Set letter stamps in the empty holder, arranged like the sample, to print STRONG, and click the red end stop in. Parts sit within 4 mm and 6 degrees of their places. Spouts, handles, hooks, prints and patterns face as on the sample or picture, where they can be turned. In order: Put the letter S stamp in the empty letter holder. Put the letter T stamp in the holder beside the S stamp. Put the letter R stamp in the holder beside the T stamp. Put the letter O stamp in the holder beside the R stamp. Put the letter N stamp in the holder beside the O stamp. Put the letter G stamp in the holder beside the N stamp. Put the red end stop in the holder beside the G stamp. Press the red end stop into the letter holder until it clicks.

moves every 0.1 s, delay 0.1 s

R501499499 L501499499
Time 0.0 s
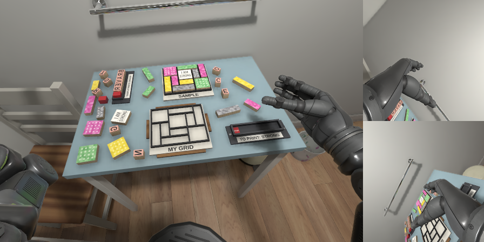C554 R550568317422502562560526575096t515488623i521606624m504606625r487607622l472604602e589626226 L414523333558496582582509443096t515512623i521394624m504394625r487393622l472396602e403606285

R501496499e495499501 L501495499
R501488499501500500500e488494501 L500488497501500500500e504490501
R500478498e483486501 L500479497e506482501
R500472498e482480503 L500473497e506475501
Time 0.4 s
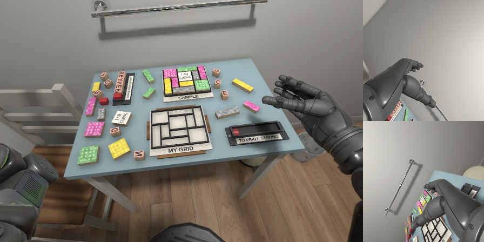C553 R550568318422502562560525576096t515488623i521606624m504606625r487607622l472604602e587628228 L415522333558495581581509443096t515512623i521394624m504394625r487393622l472396602e403607287

R501473499e485478503 L501472499e505473501
R501475500e487478501 L502474500e506475501
R501479500e487479498 L502478501e508479499
R501483501e487480495 L502481501e510482498
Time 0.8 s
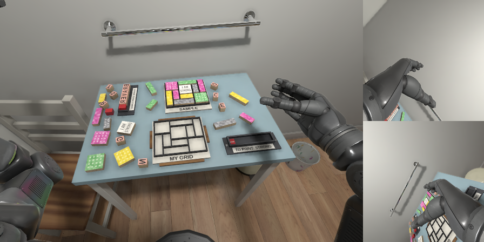C551 R552568324422502562560525576096t515488623i521606624m504606625r487607622l472604602e583630235 L416522339558495581581509443096t515512623i521394624m504394625r487393622l472396602e407607293

R501488501e485482491 L502486502499500500500e514487496
R502496501499500500500e488491493 L502495502e512494498
hold
hold
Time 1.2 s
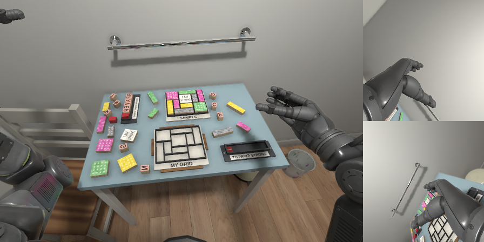C549 R553572328422502562560526575096t515488623i521606624m504606625r487607622l472604602e578631236 L418526344558496581581509442096t515512623i521394624m504394625r487393622l472396602e413609296

hold
hold
hold
Li499500500m500508500r500503501
Li497500500m500530494r500525500l501510505
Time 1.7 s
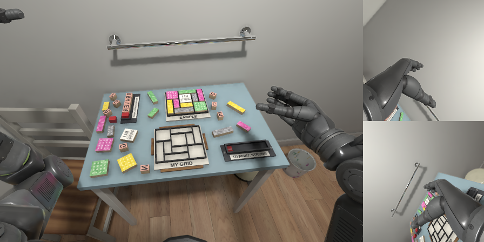C549 R553572327422502562560526575096t515488623i521606624m504606625r487607622l472604602e578631236 L418526343558496581581508442096t515512623i521394624m504394625r487393622l472396602e413609296

Li495500500m501553474r501555484l504540505
Li495500500m502552453r502560458l507562484
Lm502531456r502539446l506553457
Lm501510474r501514461l503526455
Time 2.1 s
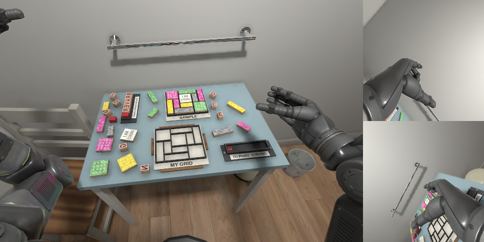C549 R553572327422502562560526575096t515488623i521606624m504606625r487607622l472604602e578631236 L418526343558496581581508442073t515512623i516395624m505452591r489455595l477449600e413609296

Ll500503472
Lr501500495l500500493
Lm500500499l501500498
Rm500499500 Ll501500498
Ri498500500m500485500r500492501l500499501
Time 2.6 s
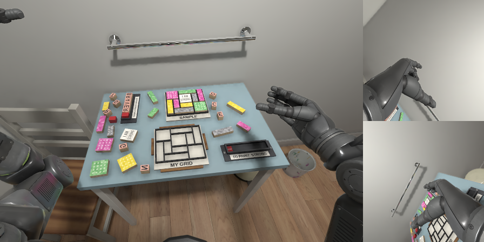C549 R553571327422502562560526575096t515488623i521606624m504606625r487607622l472604602e578631236 L418526343558496581581508443072t515512623i515395624m506456575r490460566l478462562e413609296

Ri496500500m500453485r500462496l502480507
Ri495500500m501444465r502437471l505448498
Rm502457453r502445450l507437471
Ri498500500m502481463r502472451l505457452
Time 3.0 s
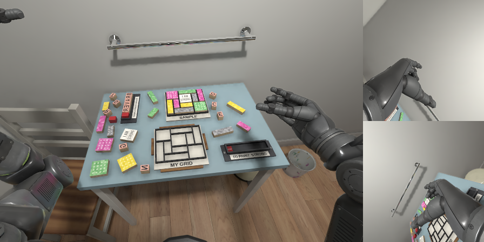C549 R553571327422502562560526575081t515488623i518606624m504562612r487568617l474582609e578631236 L418526343558496581581508442072t515512623i515395624m506456574r490460566l479461560e413609296

Rr501495472l502486460
Rl500500481
Rr500501497
Rr500500498l501500498
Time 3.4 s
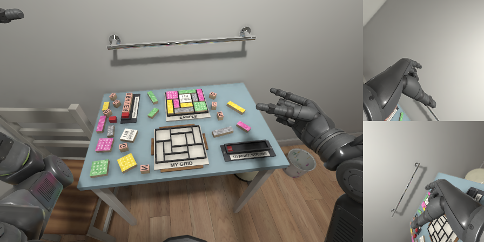C549 R553571327422502562560526575072t515488623i516605624m506543575r490540568l478539561e578631236 L418526343558496581581508442072t515512623i515395624m506456574r490460566l479461560e413609296

hold
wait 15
R504501501500500497500t500503501i500498501 Lt500497501i500508502
R508502503500499493500t500508501i499492501 Lt500492502i500514502
R513504506500498489500t500511501i500489501 Lt500489501i500516501
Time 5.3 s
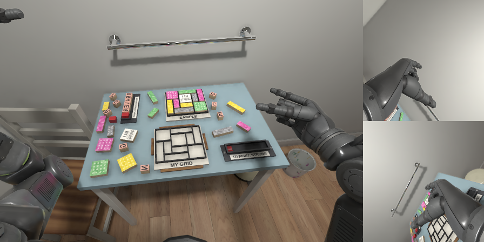C549 R553572327422502562560526575072t515488623i516605624m506543575r490540566l479539560e579631236 L418526343558496581581508442072t515512623i515395624m506456574r490460566l479461560e413609296

R516505507500497487500t500511501i500488501 L501499500t500489501i500512500
R518507509499496484500t500512500i500487500 L499502501498502501500t500490500i500510500
R519508510499495483500t500512500i500487500 L496505501496505503500t500490500i500505500
R521509510498494482500t500511500i500490500 L493508502495509503500t500490500i500505500
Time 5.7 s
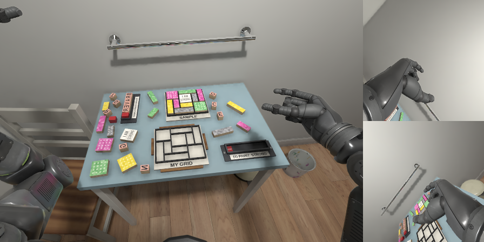C549 R559575330421518559561514578050t515501625i515590626m506543575r490540566l479539560e589627237 L417526343559497581581508442049t515499625i515414625m506456574r490460566l479461560e413609296

R522509509498494482500t500504500 L492510503494511503500t500494500i500500499
R524509509497494482500t500504500 L491512504493514503500t500493500i500511499m500500499r500500499l500500499
R525510510497494483500t500502500i500497500 L490513504493516503500t500501500i500502500m500501500r499500500
R527511510497493483500t500510499i500489499m500500498r500500498l500500498 L489513505494517502500t500498500
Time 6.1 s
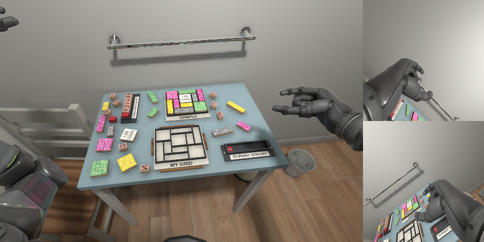C549 R568579334424540551556501583036t515511625i515581625m506543575r490540566l479539560e602619237 L414531344570506571571506429037t515489625i515419625m506456574r490460566l479461560e409608294

R529512510498493483500t500501500i499500500m500501500r500500499l500501500 L490514505495517501500t500490499i500507500m500500499r499500500
R532513509498493482500i500503500r501500500l500500501 L490514505497518500500t500497499i500498500m500499500r500500501e491499492
R533515509497492483500m500500501r500500501l500500501 L491514504498518499500e488501488
R535515508497492483500 L490515504499517498500t500504500m500500501e491501491
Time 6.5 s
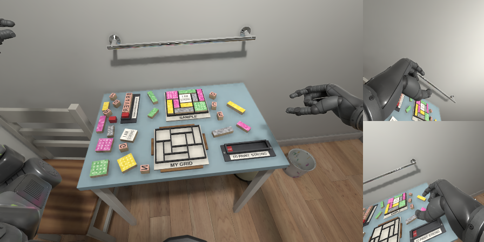C549 R580586338432560542547492588031t515515624i515578625m506544574r490540565l479539559e611611237 L410537346586511550551502414027t515483624i515425625m506456573r490460566l479461559e406607292

R537517508498492483500i500501500 L491516505500517498500e497500497
R540517507500492483500 L491517506503517497500e497501495
R542518506500492483500 L491519505505517497500e496502492
R541518504501492483500 L490522505507515498500e499504495
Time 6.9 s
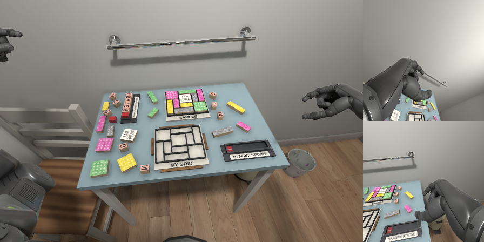C549 R595593341444576532533485593034t515513625i515580625m506543574r490540566l478539560e618604237 L407544347596508527527501404033t515486624i515420625m506456574r490460566l479461559e404608289

R541517502502492482500 L489522505510513498500e504503500
R541518501502493482500 L490525504514510500500e505506498
R541517500503494482500 L490525503516506502500e502507493
R538517499503493482500 L491524503516501504500e503507493
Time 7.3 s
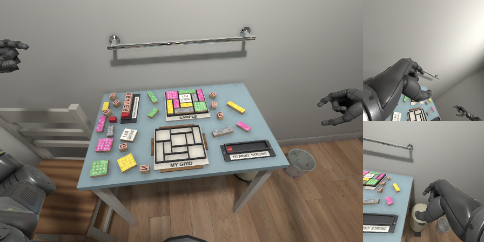C549 R613601342461588528517477596034t515513625i515580625m506543574r490540566l478539560e622600236 L402554348600503509509515401033t515487624i515420625m506456574r490460566l479461559e404609288

R537515498503493482500 L492521502516498506500
R538515497502494482500 L494519500516496509500
R537516496502495482500 L495517500514494510500
R536515496502494482500 L495515500513493511500
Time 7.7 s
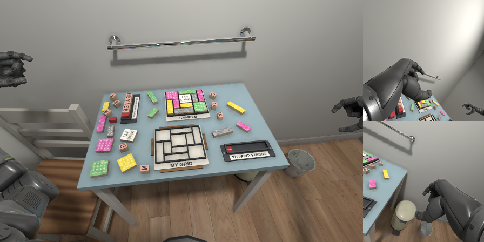C549 R629609342481594528502471596034t515513625i515580625m506543574r490540566l478539560e624597234 L399564350599509511507537408033t515487624i515420625m506456574r490460566l479461559e406612286

R536515495502494481500 L495514499512493511500
R535514495501495481500 L496513499512493512500
R535515494500495482500 L497513499511493512500
R531512494500495484500 L498511499509494511500
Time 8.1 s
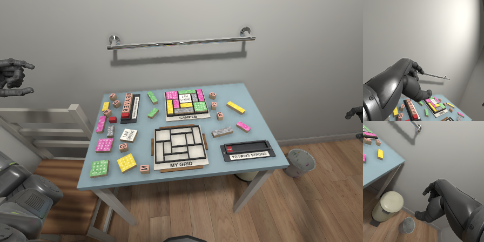C549 R645615340504595530486471595034t515513625i515580625m506543574r490540566l478539560e625596233 L397571350595521524509555417033t515487624i515420625m506456574r490460566l479461559e408615284

R527511495500496486500 L499509500508495510500
R521508496500497489500 L499507499506496508500
R515506497500498492500 L499505499504497506500
R508502498 L499502499502498503500
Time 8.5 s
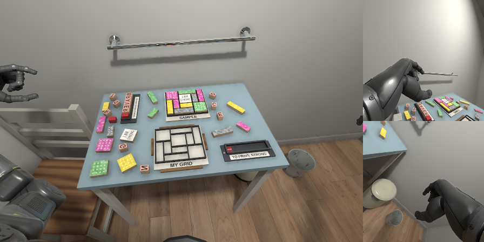C549 R657620338521593530475475594034t515513625i515580625m506543574r490540566l478539560e625595232 L396575351589531534506565424033t515487624i515420625m506456574r490460566l479461559e409616283

hold
hold
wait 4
R500498499
hold
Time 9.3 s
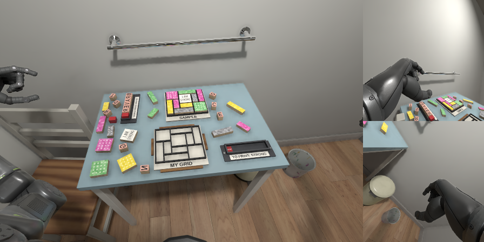C549 R659621338524592530474476593034t515513625i515580625m506543574r490540566l478539560e626595232 L395576351587533536506567426033t515487624i515420625m506456574r490460566l479461559e410617282

hold
hold
B502498500
B510492501
B520484501
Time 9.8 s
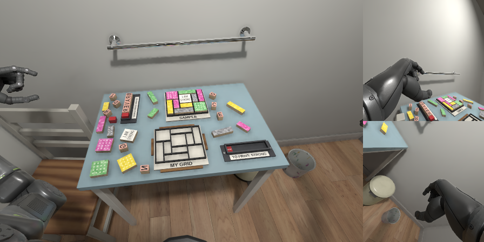C549 R659620338524592531474476593034t515513625i515580625m506543574r490540566l478539560e626595232 L395576351587533536506567426033t515487624i515420625m506456574r490460566l479461559e410617283

R503503502 B530475502
L506499504 B539468502
B545463503
B550459503
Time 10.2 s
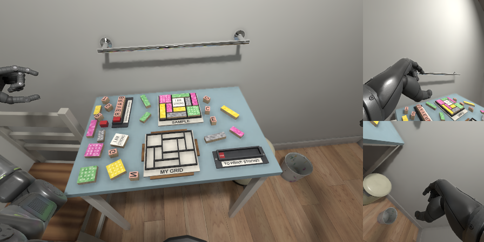C549 R660620338524592531474476593034t515513625i515580625m506543574r490540566l478539560e627595233 L396576351587533536506567426033t515487624i515420625m506456574r490460566l479461559e411617283

B550459504
B548461503
B544464503
B538469502
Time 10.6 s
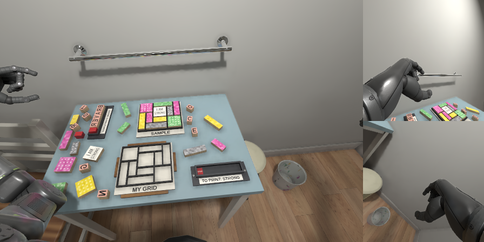C549 R659621337524592530474476593034t515513625i515580625m506543574r490540566l478539560e625595231 L395576351587533536506567426033t515487624i515420625m506456574r490460566l479461559e409617282

B529477502
B520484501
B509493501
hold
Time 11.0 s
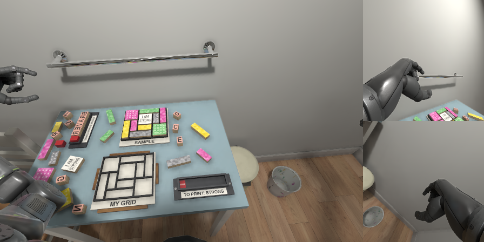C549 R658621337524592530474476593034t515513625i515580625m506543574r490540566l478539560e624594230 L395576350587533536506566425033t515487624i515420625m506456574r490460566l479461559e408617281

hold
hold
L502499501
hold
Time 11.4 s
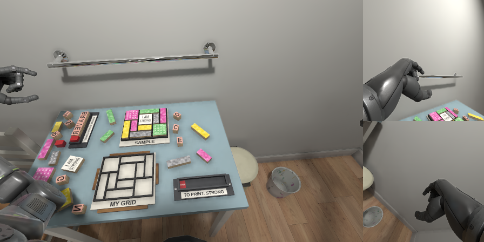C549 R659620338524592531473476593034t515513625i515580625m506543574r490540566l478539560e626595232 L395576351587533536506567426033t515487624i515420625m506456574r490460566l479461559e410617283

hold
hold
hold
hold
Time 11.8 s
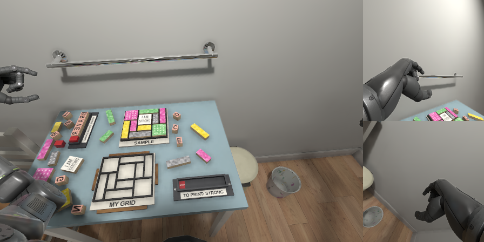C549 R659621338524592530474476593034t515513625i515580625m506543574r490540566l478539560e626595232 L395576351587533536506567426033t515487624i515420625m506456574r490460566l479461559e409617282

hold
L498504503500501504500
L496510506501503508500
L493519511501505513500
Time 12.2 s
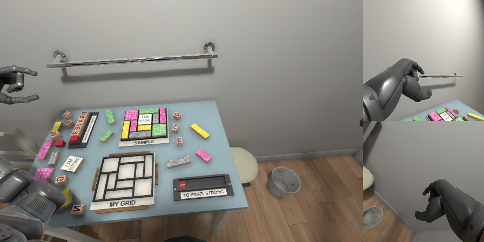C549 R659621338524592530474476593034t515513625i515580625m506543574r490540566l478539560e626595232 L395577351587534536504567426033t515487624i515420625m506456574r490460566l479461559e409616282

L491524514501505516500
L491528516500505518500
L491529517499504519500
L491529517499503519500
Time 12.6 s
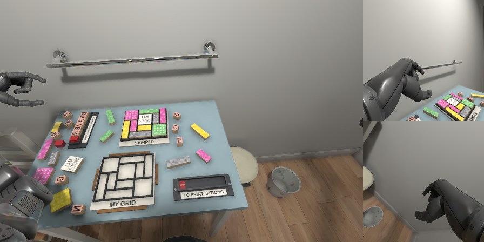C549 R659620338524592530474476593034t515513625i515580625m506543574r490540566l478539560e626595232 L392587356580552530485566427033t515487624i515420625m506456574r490460566l479461559e402611283

L491529516499503520500
L491529516498503520500
L491528516497502520500
L492528517497500520500
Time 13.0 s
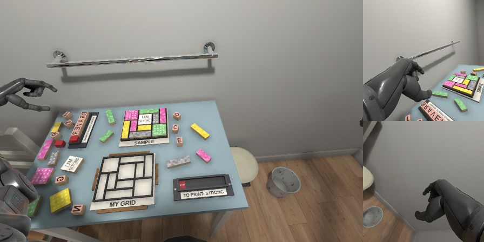C549 R659620338524592530474476593034t515513625i515580625m506543574r490540566l478539560e626595232 L387600363564572525464558427033t515487624i515420625m506456574r490460566l479461559e396605285

L492529517497500520500
L492530517497499520500
L492529516496499520500
L493529516495498520500
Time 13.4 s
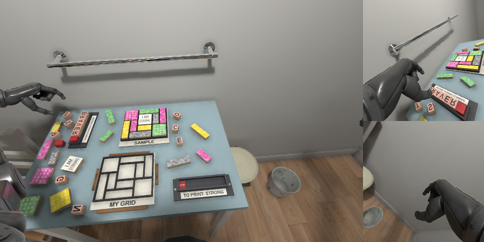C549 R659620338524592530474476593034t515513625i515580625m506543574r490540566l478539560e626595232 L384612369545587521450544425033t515487624i515420625m506456574r490460566l479461559e394600286

L494525515496498519500
L495519511497497516500
L497512507497497513500
L499505503
